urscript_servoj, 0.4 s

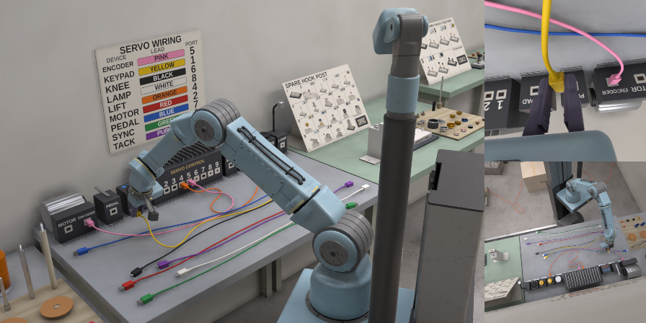R joints 8 50 -5 83 -8 26 4, 726 -145 884, 41 -15 -90, 34 94 0, 16. Torso joints 501. Base. Camera -150 1066 1705, 36 -84 -41, -93 -38 -3
servoj([0.1421, 0.8659, -0.0882, 1.4420, -0.1334, 0.4561, 0.0651])
rq_move(200)
set_torso([0.501])
set_base([0.000, 0.000, 0.0000])

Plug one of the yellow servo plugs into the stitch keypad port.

servoj([0.2558, 1.0005, -0.0984, 1.2088, -0.1351, 0.5737, 0.0186])
rq_move(255)
set_base([0.000, 0.000, -0.0004])
